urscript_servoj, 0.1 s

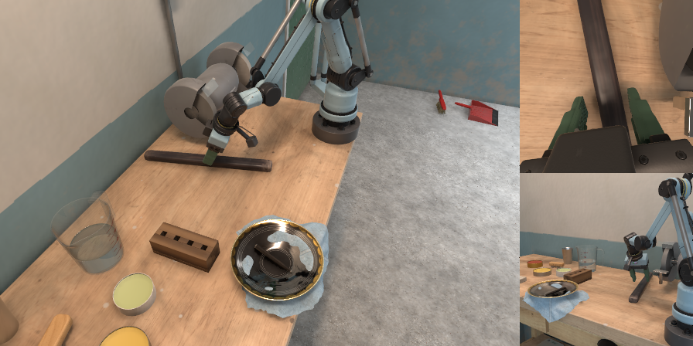R joints -11 29 138 -23 78 45, 440 4 52, 28 -34 -90, -54 -83 14, 53. Camera 616 798 713, -28 -67 -68, -92 39 -1
servoj([-0.1973, 0.4988, 2.4090, -0.4054, 1.3563, 0.7916])
rq_move(110)

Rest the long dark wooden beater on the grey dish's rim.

servoj([-0.1714, 0.5814, 2.4795, -0.3995, 1.3464, 0.7671])
